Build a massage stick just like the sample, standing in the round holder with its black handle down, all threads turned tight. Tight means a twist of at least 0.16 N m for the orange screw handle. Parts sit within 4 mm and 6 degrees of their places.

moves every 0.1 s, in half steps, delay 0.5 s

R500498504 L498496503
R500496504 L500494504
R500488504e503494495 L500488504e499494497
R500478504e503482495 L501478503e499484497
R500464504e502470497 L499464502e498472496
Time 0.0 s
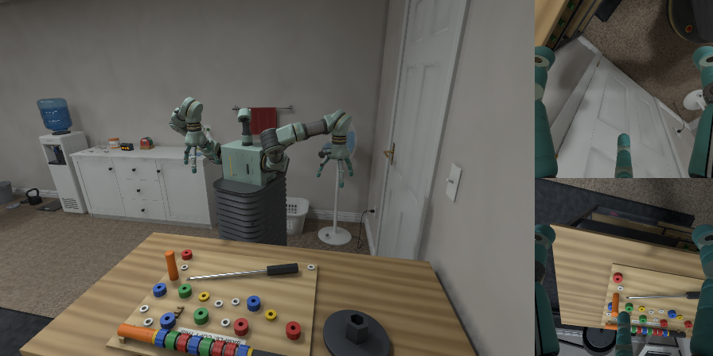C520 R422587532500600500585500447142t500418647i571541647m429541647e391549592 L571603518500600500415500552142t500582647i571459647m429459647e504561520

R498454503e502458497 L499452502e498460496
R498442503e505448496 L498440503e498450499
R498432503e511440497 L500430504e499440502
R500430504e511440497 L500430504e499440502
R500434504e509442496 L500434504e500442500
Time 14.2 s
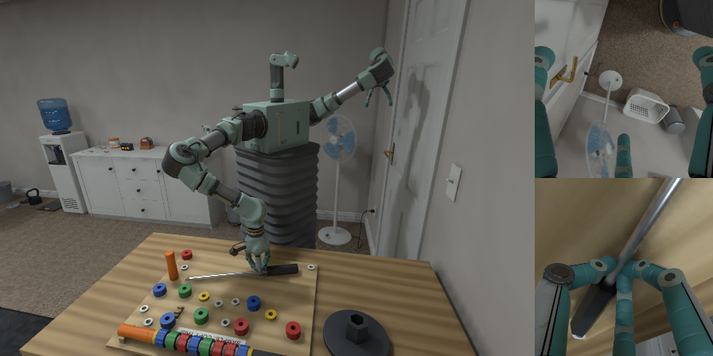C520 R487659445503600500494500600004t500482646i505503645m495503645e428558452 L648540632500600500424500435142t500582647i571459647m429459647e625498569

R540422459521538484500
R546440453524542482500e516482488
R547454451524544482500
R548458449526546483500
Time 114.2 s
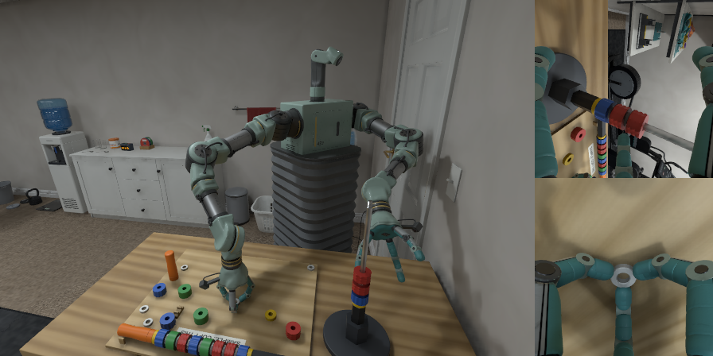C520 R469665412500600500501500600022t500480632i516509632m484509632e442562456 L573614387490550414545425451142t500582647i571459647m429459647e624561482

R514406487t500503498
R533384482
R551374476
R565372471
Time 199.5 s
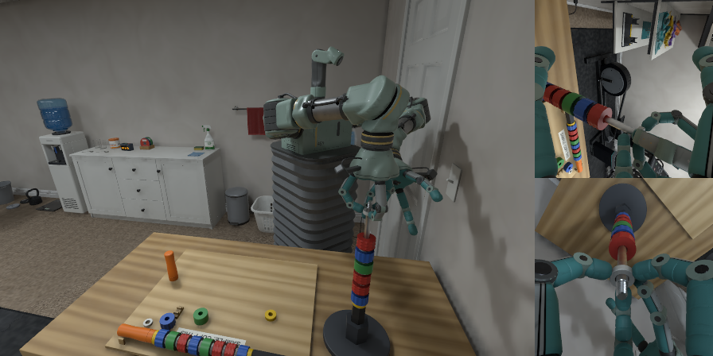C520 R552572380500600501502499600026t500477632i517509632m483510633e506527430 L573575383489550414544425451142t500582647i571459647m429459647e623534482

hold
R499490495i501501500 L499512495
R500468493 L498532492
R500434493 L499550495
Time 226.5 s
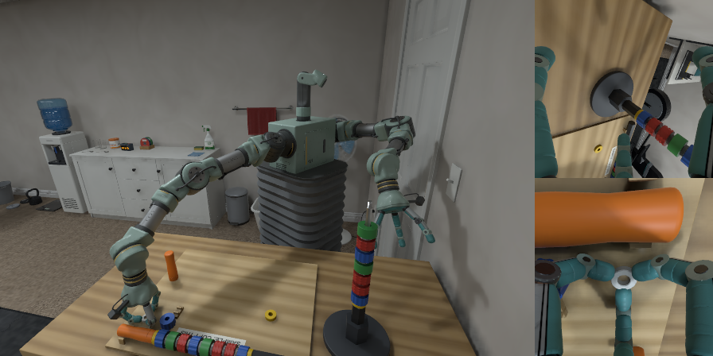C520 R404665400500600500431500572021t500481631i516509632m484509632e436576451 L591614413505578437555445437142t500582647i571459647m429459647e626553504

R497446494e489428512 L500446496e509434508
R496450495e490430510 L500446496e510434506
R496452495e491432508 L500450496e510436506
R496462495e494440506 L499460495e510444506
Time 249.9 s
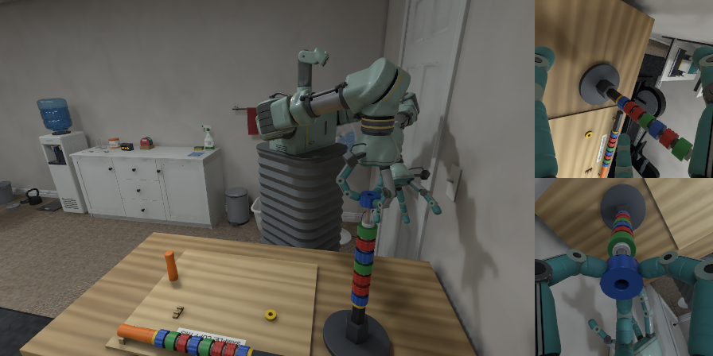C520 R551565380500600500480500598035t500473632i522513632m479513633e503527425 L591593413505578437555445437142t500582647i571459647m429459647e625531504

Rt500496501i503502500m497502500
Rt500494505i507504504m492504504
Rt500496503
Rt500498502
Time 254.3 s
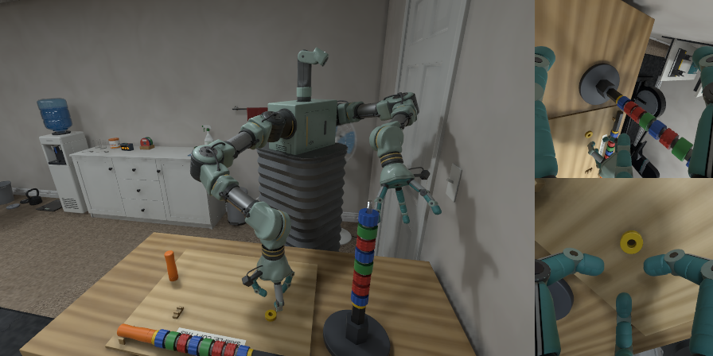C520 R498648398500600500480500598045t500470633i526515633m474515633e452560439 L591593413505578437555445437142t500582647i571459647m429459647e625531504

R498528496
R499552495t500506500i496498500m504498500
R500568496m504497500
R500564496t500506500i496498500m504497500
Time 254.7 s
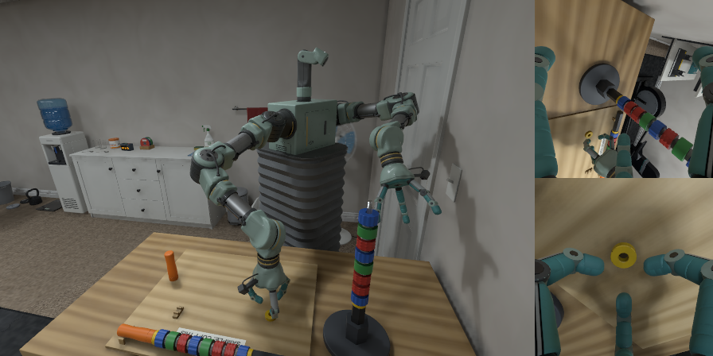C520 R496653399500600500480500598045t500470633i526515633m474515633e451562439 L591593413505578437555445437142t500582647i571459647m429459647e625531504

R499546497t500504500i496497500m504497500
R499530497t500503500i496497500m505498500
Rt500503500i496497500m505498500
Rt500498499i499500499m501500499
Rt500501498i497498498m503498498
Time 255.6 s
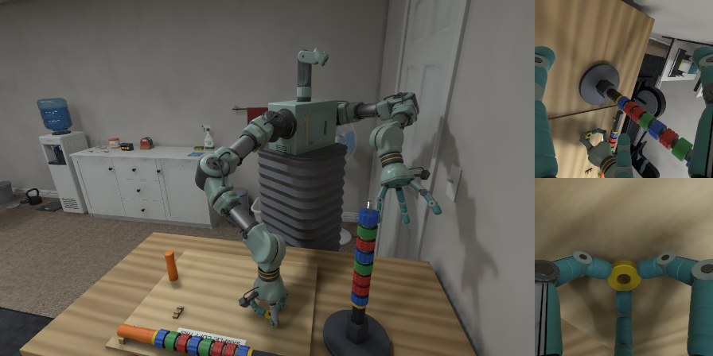C520 R496664399500600500480500598029t500478633i520511633m481512633e455568438 L592593413505578437555445437142t500582647i571459647m429459647e625531504

R500500496t500504499m505497498
R500482496
R501458494
R509422492
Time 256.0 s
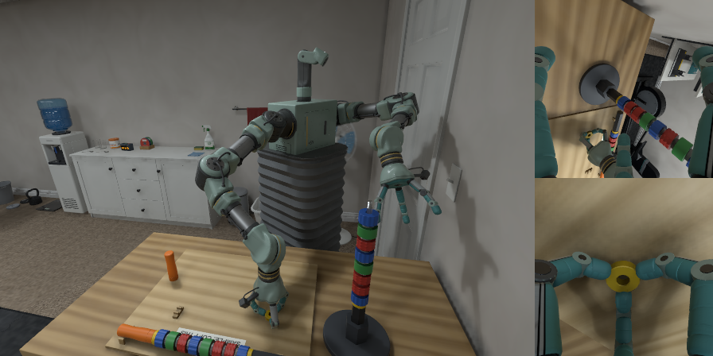C520 R496665399500600500480500598028t500477632i519511632m481511632e455568438 L591593413505578437555445437142t500582647i571459647m429459647e625531504

R520396489 L500502496
R534374485e485444498
R542366483
R546360480
R546360480
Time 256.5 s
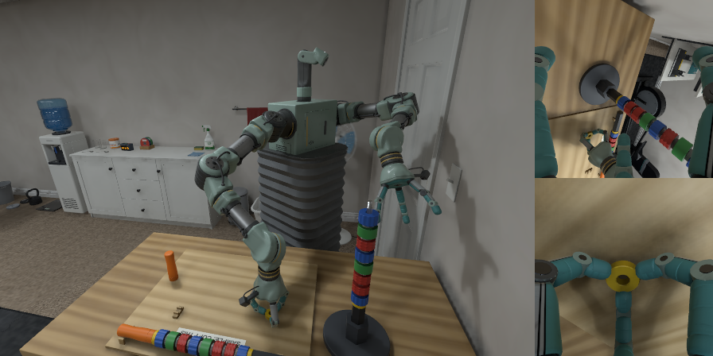C520 R496662398500600500480500598028t500477632i519511632m481511632e454567438 L591593413505578437555445437142t500582647i571459647m429459647e625531504

R546358480i495496497m505496497
R546358480
R545358482
R545358482
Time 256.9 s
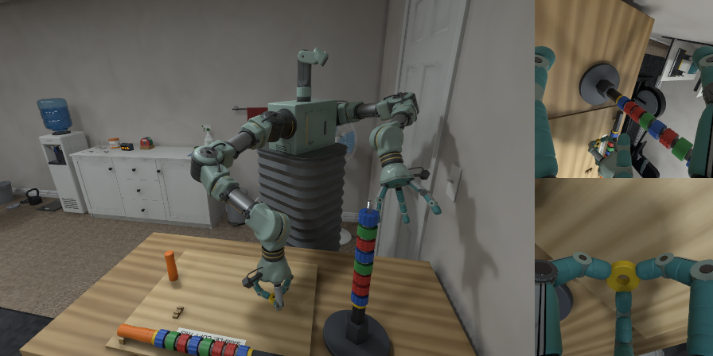C520 R501642397500600500480500598028t500477632i519511632m481511632e452558438 L591593413505578437555445437142t500582647i571459647m429459647e625531504

R545360482
R543358481
R546358480
R545358482
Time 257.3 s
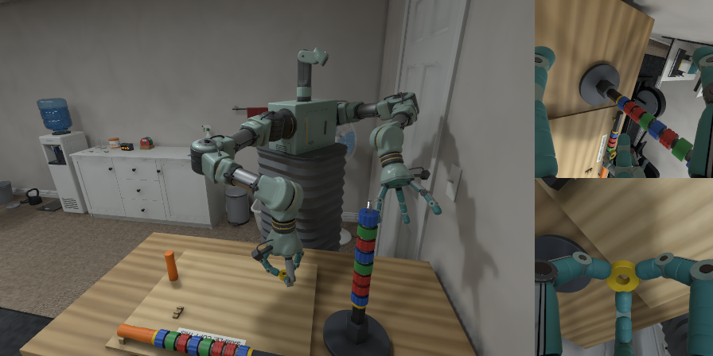C520 R508620394500600500480500598028t500477632i519510632m481510632e455552436 L592593413505578437555445437142t500582647i571459647m429459647e625531504

R546358480
R546360480
R555364477
R568372475
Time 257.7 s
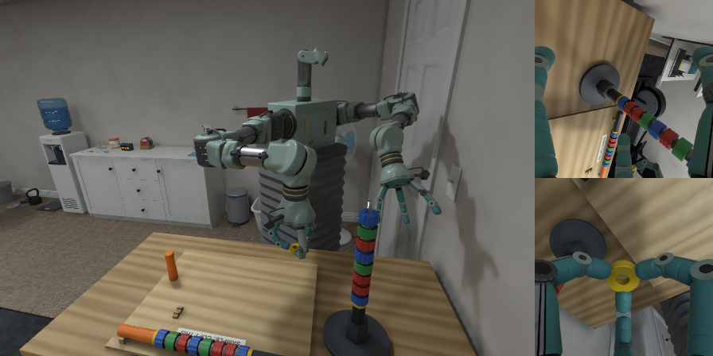C520 R514600392500600500480500598028t500477632i519510632m481510632e459547433 L591593413505578437555445437142t500582647i571459647m429459647e625531504

R591394467
R608422461
R616460459i496496497m504495497
R612492459
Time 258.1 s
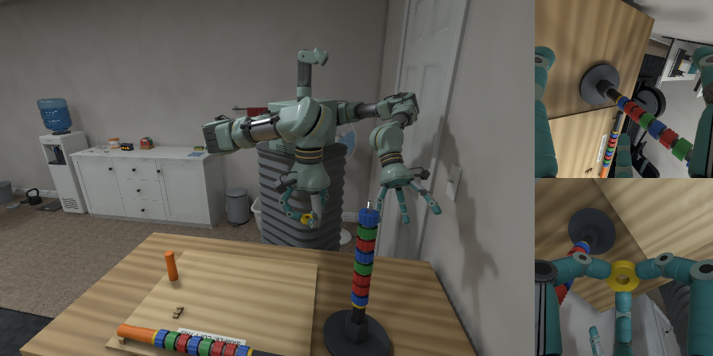C520 R522575390500600500480500598028t500477632i519510632m481510632e470534429 L591593413505578437555445437142t500582647i571459647m429459647e625531504

R595518465
R573530471
R544526479
R521518487
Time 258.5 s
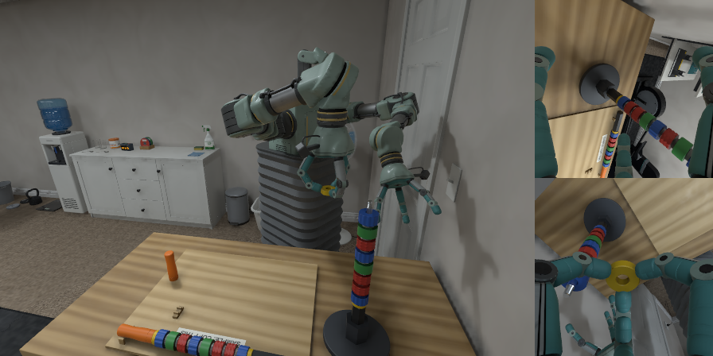C520 R533560386500600500480500598028t500477632i519510632m481510632e483525427 L591593413505578437555445437142t500582647i571459647m429459647e625531504

hold
hold
hold
Rt500505497i497496498m505497497
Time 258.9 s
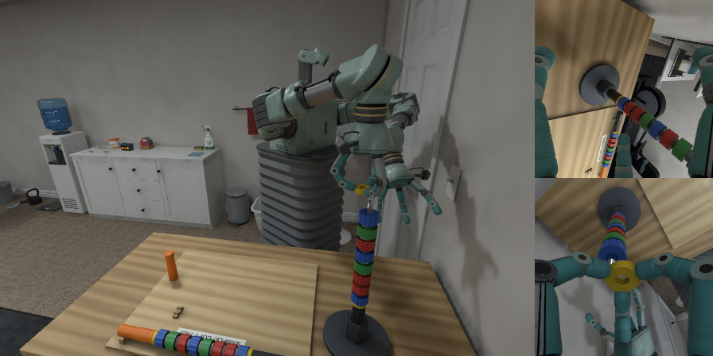C520 R550560381500600501480499598028t500477633i519510632m480509632e504523426 L592594413505578437555445437142t500582647i571459647m429459647e625531504

R501506494
R501514494
R500524496
R500530496
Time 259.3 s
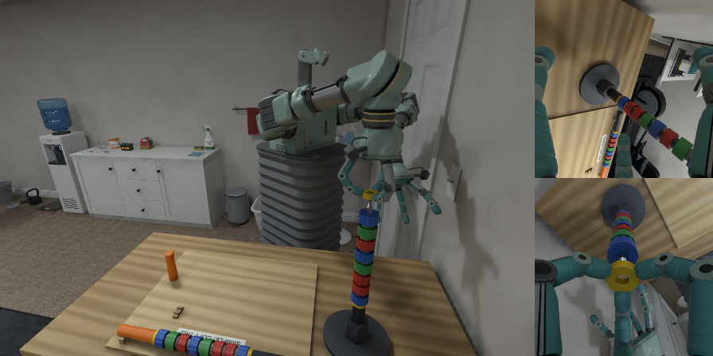C520 R552561380500600500480500598028t500477633i519510632m480509632e505524426 L591593413505578437555445437142t500582647i571459647m429459647e625531504

R500536496t500502499i498498499m502498499
R500540496t500500501i499500500m501500500
R500540496t500499500i501501500m499501500
R501532494t500497500i502501500m497501500
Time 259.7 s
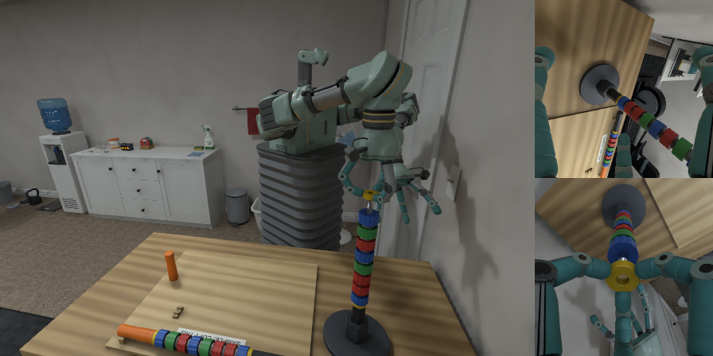C520 R552562380500600500480500598028t500477632i519510632m481510632e505524426 L592593413505578437555445437142t500582647i571459647m429459647e625531504

R501520494t500496500i504502500m496502500
Rt500493500i507504500m493504500
hold
Ri504503500
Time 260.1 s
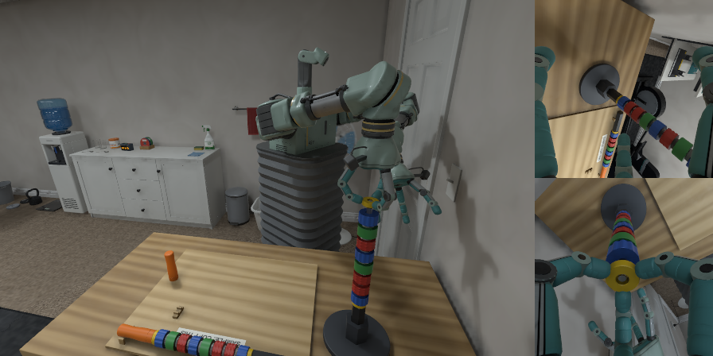C520 R552567380500600500480500598029t500476633i520510632m481510632e503528425 L591593413505578437555445437142t500582647i571459647m429459647e625531504

Rm499502500
hold
R500498496
R500478496
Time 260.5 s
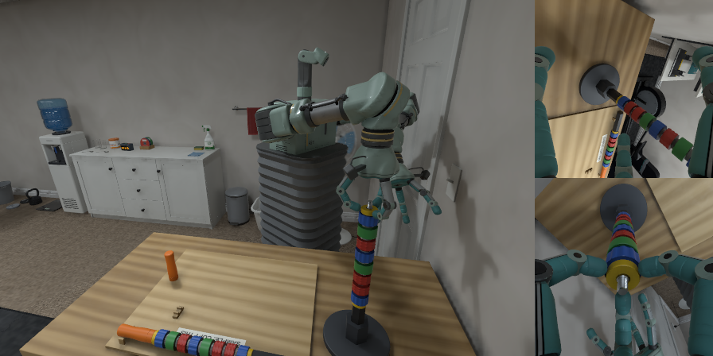C520 R552571380500600500480500598041t500470633i525513632m475513632e502530425 L591593413505578437555445437142t500582647i571459647m429459647e625531504

R498454496i499500500
R485426503500498500500t500502500i496499499m503498499
R466416510500496500500t500500501i500501500m500500501
R429436526500490500500t500501500i500500501m499500501
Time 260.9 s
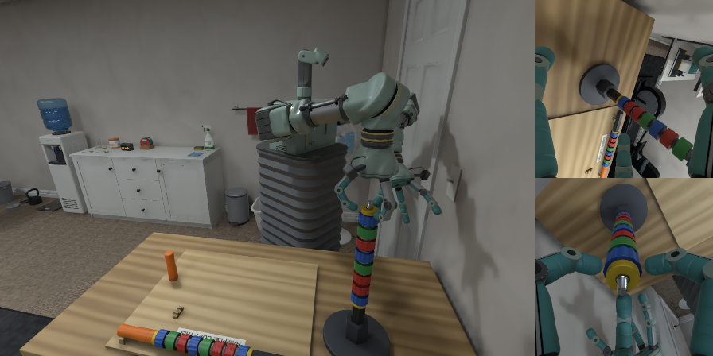C520 R552571380500600500480500598047t500468633i528515632m473516632e502530425 L591593413505578437555445437142t500582647i571459647m429459647e625531504

R396470539500486500500
R374506549502480501500
R365528553502478501500
R367542554503474499500
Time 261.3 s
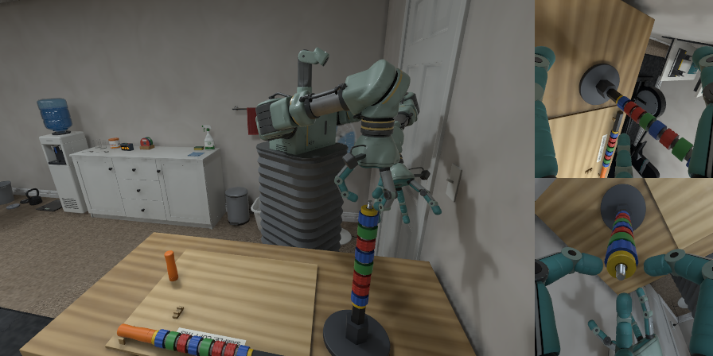C520 R550562381500600500479500598044t500469633i526515632m475515632e502524426 L592593413505578437555445437142t500582647i571459647m429459647e625531504

R371554555503472499500
R375562552502470501500
R378568551502468501500
R379572550502466501500
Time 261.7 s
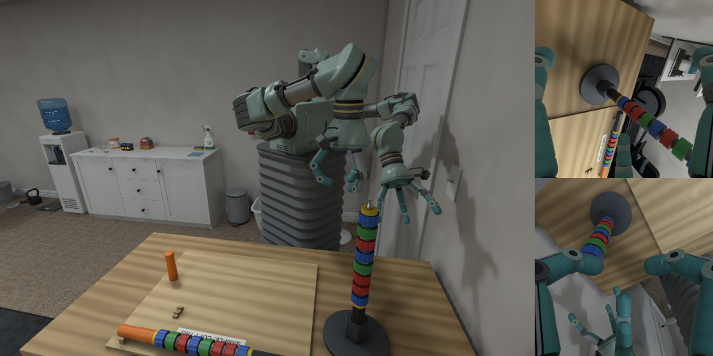C520 R533559388500600500471500596046t500469633i526515633m473515633e482524428 L591593413505578437555445437142t500582647i571459647m429459647e625531504

R377574549502466501500
R376574550502466501500
R376574550500468500500
R379574550500468500500
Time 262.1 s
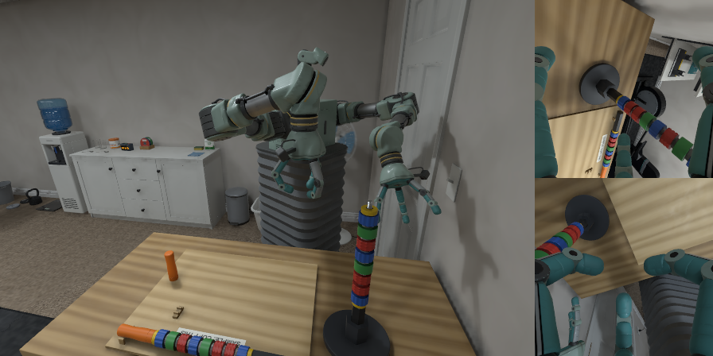C520 R513567397500600500456500590046t500469633i526515633m473515633e460531434 L591593413505578437555445437142t500582647i571459647m429459647e625531504

R379574550500468500500
R379574550502466501500
R378574551502466501500
R378574551502466501500e426556612
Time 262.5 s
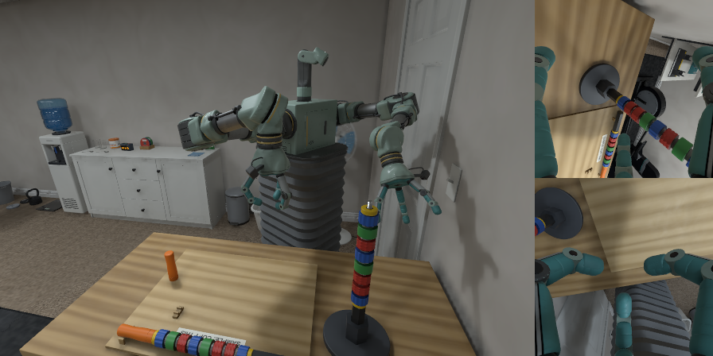C520 R496577404500600500443500582046t500469633i526515633m473515633e446538442 L591593413505578437555445437142t500582647i571459647m429459647e625531504

R378574551502466501500e433552616
R379574550502468501500
R379574550500468500500
R379574550500468500500e453528621
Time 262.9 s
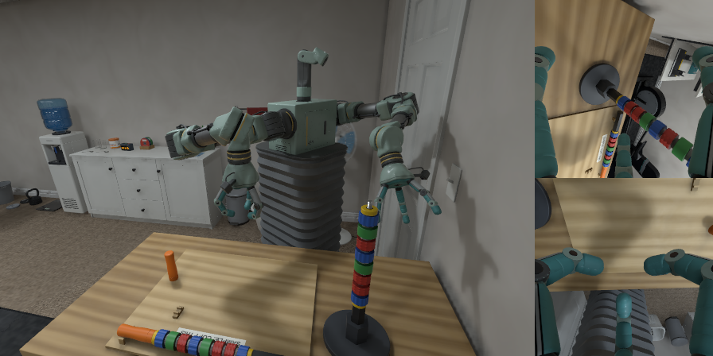C520 R475589414500600500427500569046t500469633i526515633m473515633e428550460 L591593413505578437555445437142t500582647i571459647m429459647e626531504

R376574550500466500500e460526620
R378574551502466501500e468524615
R378574551502468501500e474520612
R379578550500468500500e481520609
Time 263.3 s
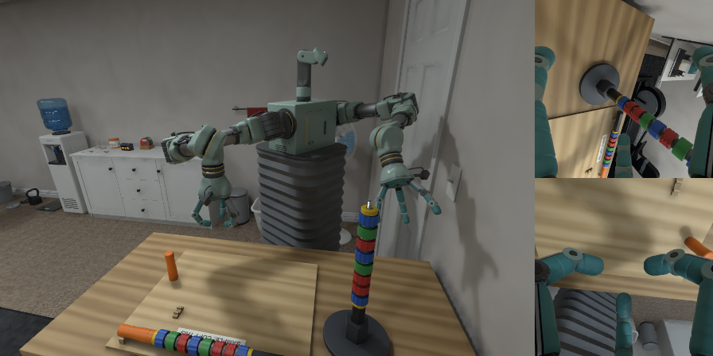C520 R456600422500600500416500555046t500469633i526515633m473515633e419557477 L591593413505578437555445437142t500582647i571459647m429459647e626531504

R381580549500470500500e487520599
R384586548500472500500e491524594
R391588545499476502500e497528581
R409584537499480502500
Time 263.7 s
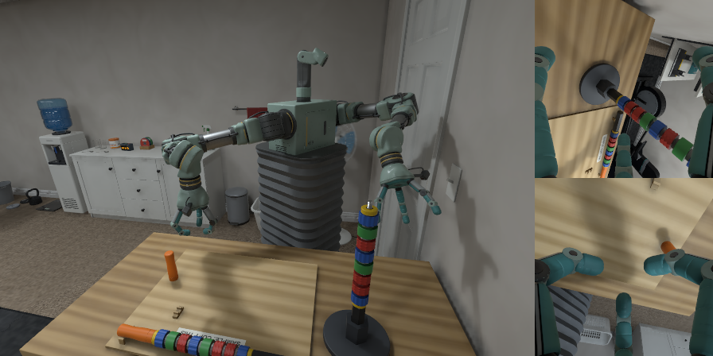C520 R438612431500600501408500539046t500469633i526515633m473515633e413561493 L591593413505578437555445437142t500582647i571459647m429459647e626532504

R431572527
R459548515
R478528506
hold
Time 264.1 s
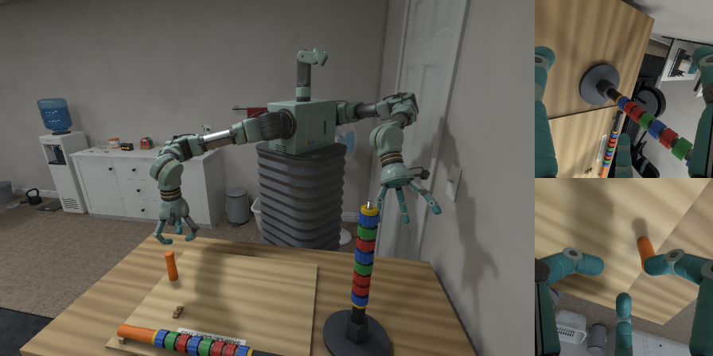C520 R419624439500600500403500524046t500469633i526515633m473515633e412565505 L591593413505578437555445437142t500582647i571459647m429459647e626532504

hold
hold
hold
hold
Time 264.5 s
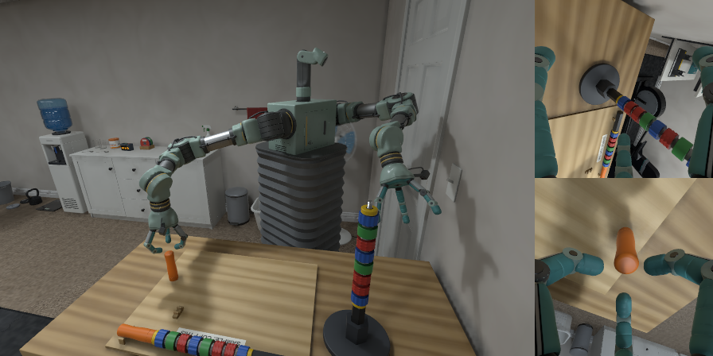C520 R411633443500600500402500519046t500469633i526515633m473515633e412568509 L591593413505578437555445437142t500582647i571459647m429459647e626532504

R499502497
hold
R498502499
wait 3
R500520496
R499538495
R499560495
R499570495e505522507
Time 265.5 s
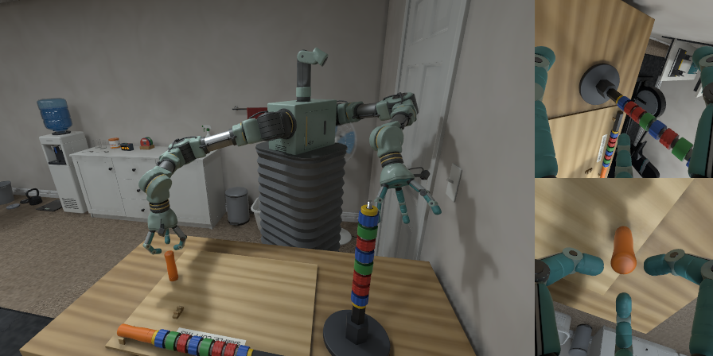C520 R410633443500600500402500519046t500469633i526515633m473515633e412568510 L591593413505578437555445437142t500582647i571459647m429459647e626532504

R499570497
R499562497t500502500i496498500m504498500
R499546497t500503500i495497500m505497500
R499530497t500504500i495497500
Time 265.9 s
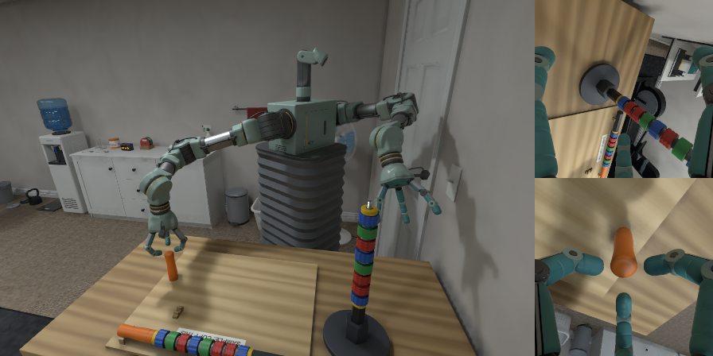C520 R410637443500600500402500519046t500469633i526515633m473515633e413570510 L591593413505578437555445437142t500582647i571459647m429459647e626532504

Rt500506500i495497500m505497500
R499508497t500505500i495497500m505497500
Rt500504500i495497500m505497500
Rt500503500i495497500m505497500
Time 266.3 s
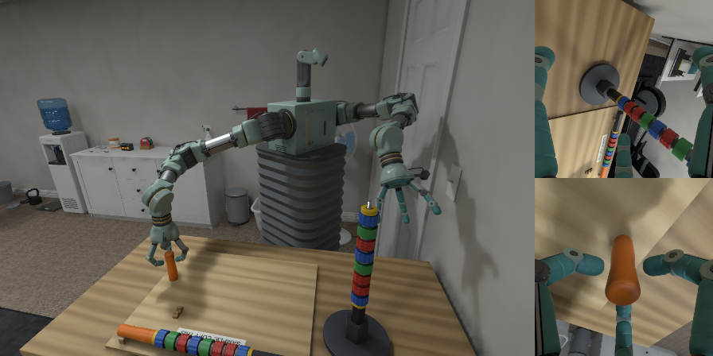C520 R410646443500600500402500519042t500470633i525514633m475514633e414573509 L591593413505578437555445437142t500582647i571459647m429459647e625532504

Rt500503500i495497500m505497500
Rt500500499i497498498m503499498
Rt500503497i494496495m506497495
Rt500507495i490494492m510495492
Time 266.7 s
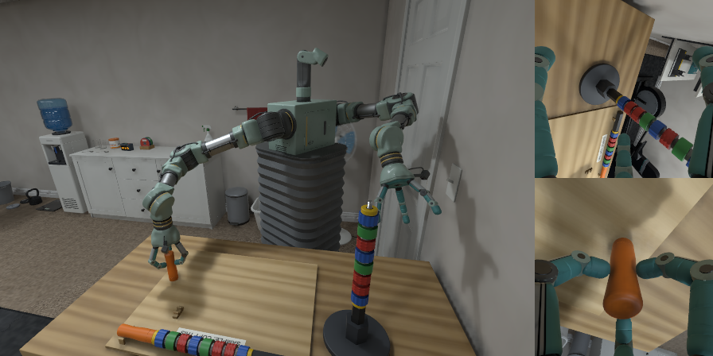C520 R410649443500600500402500519028t500477633i518510633m481511633e414574508 L591593413505578437555445437142t500582647i571459647m429459647e626532504

R500492496i489494492m510495493
R500474496i490495493
R502444497e489466519
R506416494e485450521
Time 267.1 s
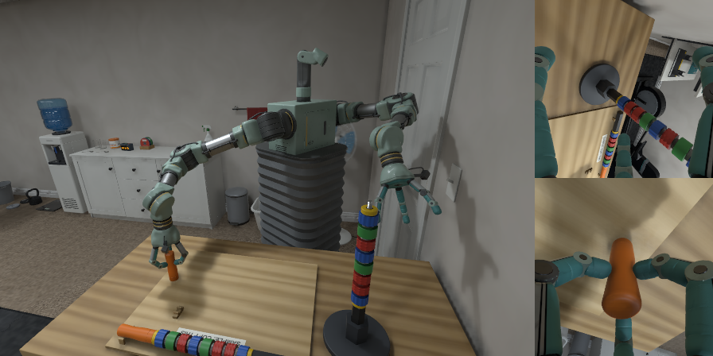C520 R410649443500600500402500519025t500477633i516509634m483509633e414574508 L592593413505578437555445437142t500582647i571459647m429459647e626532504

R520396489501496498500e485440514
R546388476500494500500e486434501
R575394463502488501500e490444481
R603410451502482501500
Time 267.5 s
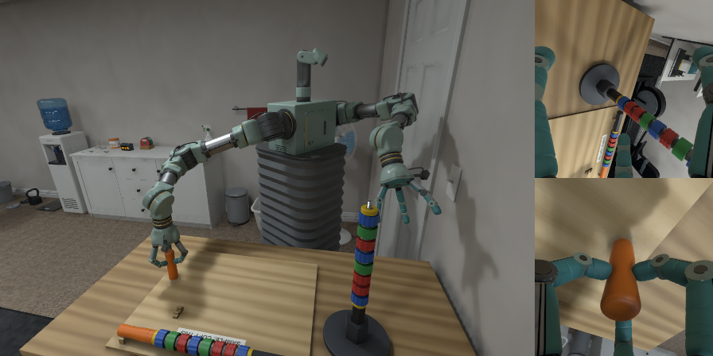C520 R410645443500600500402500519023t500478632i516509632m484509632e413572509 L591593413505578437555445437142t500582647i571459647m429459647e626532504

R620426445503476499500
R629436441501474498500e506470434
R633442438501472498500e511476425
R633446438501472498500e518476413
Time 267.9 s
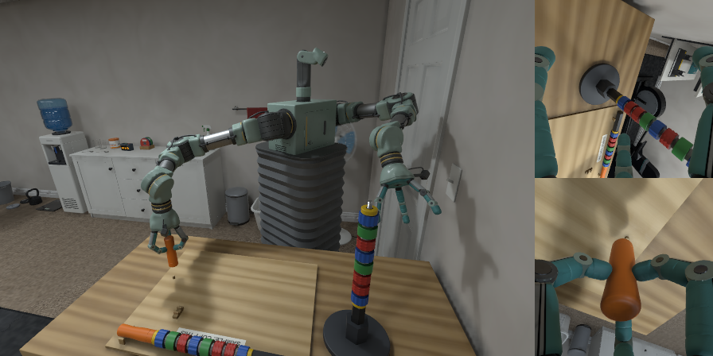C520 R415629441499600500401500517023t500478632i516509632m484509632e411563507 L591593413505578437555445437142t500582647i571459647m429459647e626532504

R633446438500470500500e523476409
R633442438500470500500e529470401
R630436439500470500500e538472399
R627432440501472498500e547472395
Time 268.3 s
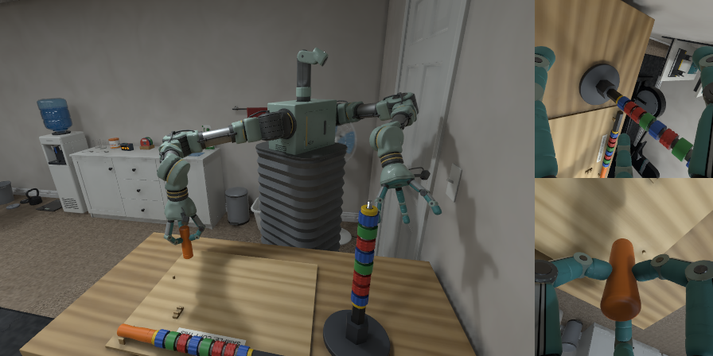C520 R434617432499600500400499504023t500478632i516509632m484509632e412558496 L592593413505578437555445437142t500582647i571459647m429459647e626532504

R626426442501472498500
R622420441501474498500
R620418445500474500500
R617414446500474500500
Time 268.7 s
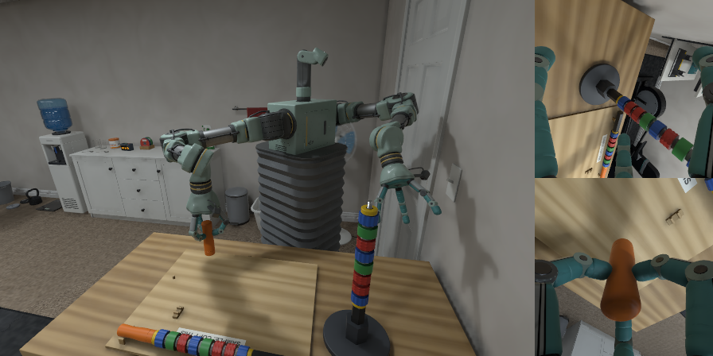C520 R452609424499600500401499490023t500478632i516509632m484509632e416555483 L591593413505578437555445437142t500582647i571459647m429459647e625532504

R616410447500474500500
R614406446500474500500
R612402447500476500500
R609398448500476500500i491494494m509494494
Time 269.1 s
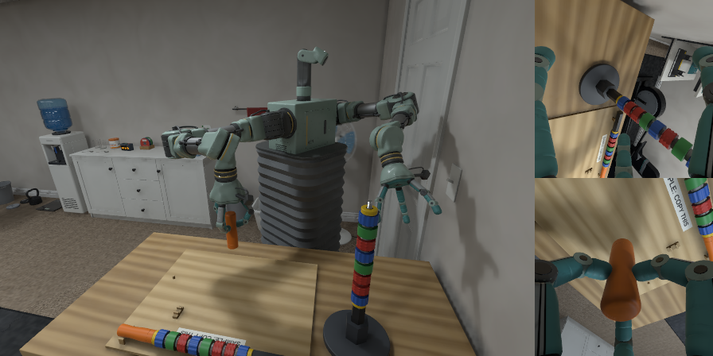C520 R472598415499600500403500475023t500478632i516509632m484509632e424550466 L592593413505578437555445437142t500582647i571459647m429459647e625531504

R608396449501476498500
R607396451501476498500e604424440
R607396451500476500500e605404455
R605396450500478500500e611390465
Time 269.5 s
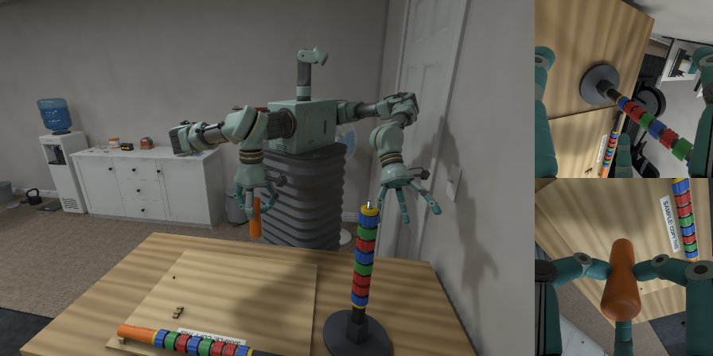C520 R490583408499600500408499462023t500478632i516509632m484509632e436544450 L592593413505578437555445437142t500582647i571459647m429459647e625531504

R607396447499478502500
R610402446500478500500
R619416442498476499500
R626436439498476499500
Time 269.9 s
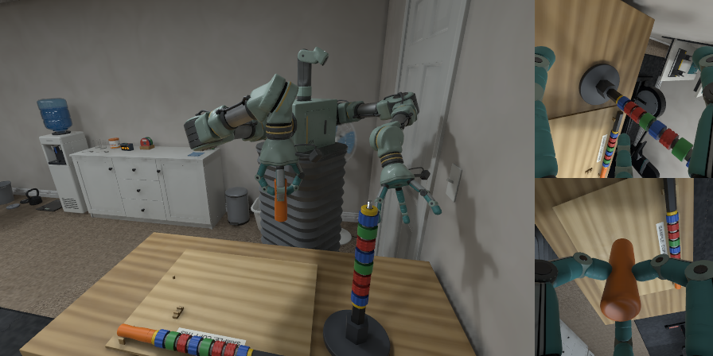C520 R509566399500600501414500449023t500478632i516509632m484509632e456533436 L592593413505578437555445437142t500582647i571459647m429459647e625531504

R626458439498478499500
R618480444500482500500
R600498452500488500500
R581510459
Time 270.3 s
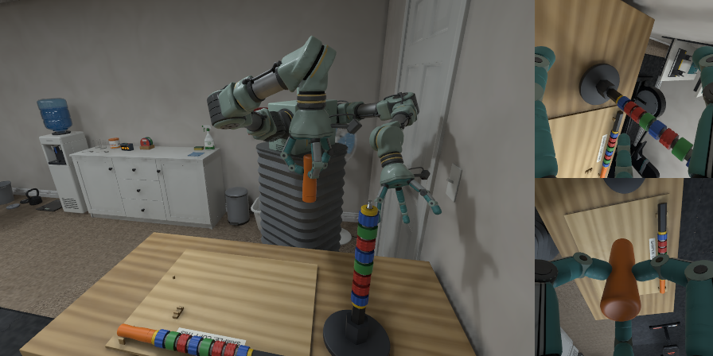C520 R526550392499600501421500439023t500478632i516509632m484509632e476517431 L592593413505578437555445437142t500582647i571459647m429459647e625531504

R556514468
R534510478
hold
hold
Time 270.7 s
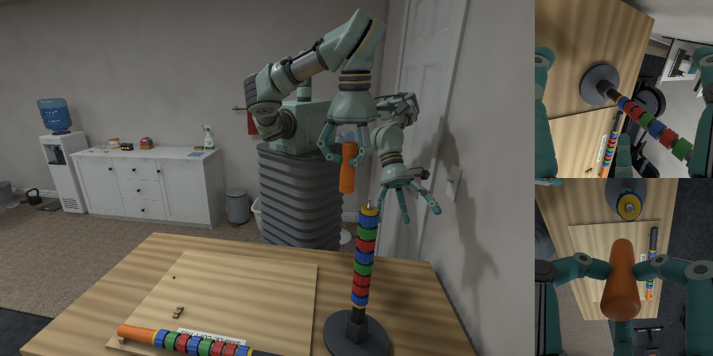C520 R544544384499600501428500431023t500478632i516509632m484509632e501511430 L592593413505578437555445437142t500582647i571459647m429459647e625531504

hold
hold
R501506491
R500508488
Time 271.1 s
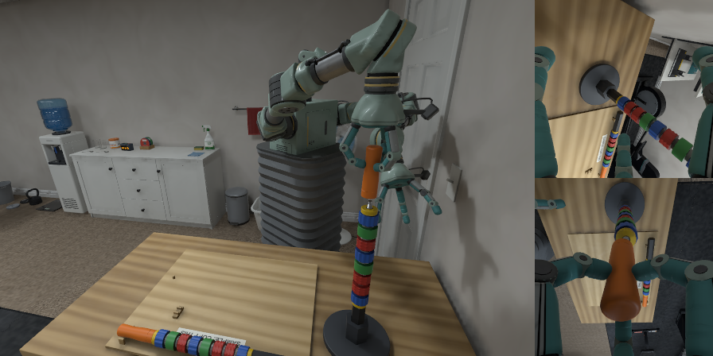C520 R552546380500600500429500430023t500478632i516509632m484509632e512511431 L592593413505578437555445437142t500582647i571459647m429459647e625531504

R500514488
R500514488500500500500
R501516491
R501514494
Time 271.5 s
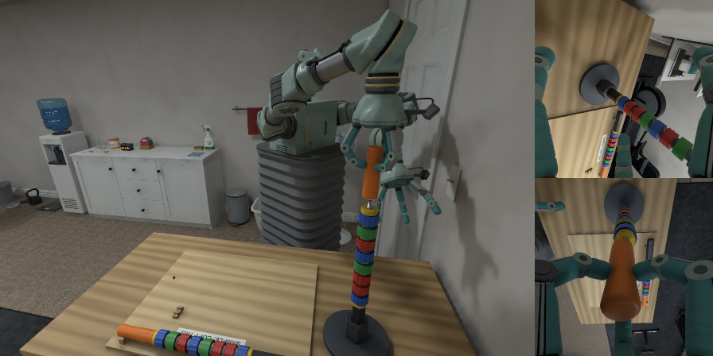C520 R551546380500600500429500430023t500478632i516509632m484509632e512511431 L591593413505578437555445437142t500582647i571459647m429459647e625531504

R502514497
R501516498500504500500i492493494
R502516497500524500500
R501516494502550501500
